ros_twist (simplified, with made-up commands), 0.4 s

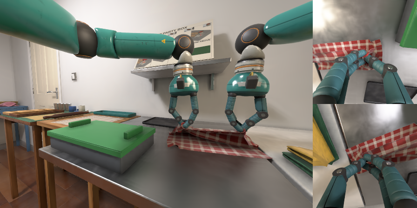R 547 -69 75, 1 5 -100, 12 99 5, 0, tips 0 -6 145, 12 5 147, -12 -1 146. L 516 88 76, 0 -5 -100, -2 100 -5, 0, tips 0 7 146, 12 -5 147, -12 -5 148. Base. Head 24 4. Camera 177 37 159, 91 40 -7, 40 -92 0

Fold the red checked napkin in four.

right_twist: {linear: {x: 0.089, y: 0.005, z: 0.110}, angular: {x: 0.00, y: 0.00, z: 0.00}}
right_gripper: {position: 0.000}
right_thumb: {thumb_x: 0.000, thumb_y: 0.000, thumb_z: 0.000}
right_index: {index_x: 0.000, index_y: 0.000, index_z: 0.000}
right_middle: {middle_x: 0.000, middle_y: 0.000, middle_z: 0.000}
left_twist: {linear: {x: 0.099, y: 0.005, z: 0.101}, angular: {x: 0.00, y: 0.00, z: -0.02}}
left_gripper: {position: 0.000}
left_thumb: {thumb_x: 0.000, thumb_y: 0.000, thumb_z: 0.000}
left_index: {index_x: 0.000, index_y: 0.000, index_z: 0.000}
left_middle: {middle_x: 0.000, middle_y: 0.000, middle_z: 0.000}
cmd_vel: {linear: {x: 0.000, y: 0.000}, angular: {z: 0.000}}
head: {pan: 0.00, tilt: 0.00}
